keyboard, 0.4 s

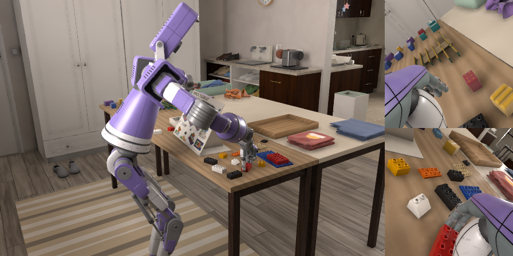R 237 677 1536, 0 100 0, 44 0 90, 62, tips 15 8 124, 24 86 125, 6 85 125, -10 40 66. L -72 610 2468, 0 100 0, 48 0 -88, 96, tips 15 12 123, 21 -106 124, 4 -106 125, -13 -107 122. Base. Camera 1498, -1 30 95, 100 3 0

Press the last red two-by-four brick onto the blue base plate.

R> r1 x20 thumb 3 37 -9 index -2 -20 -2 middle -1 -19 -5 ring 0 0 -4
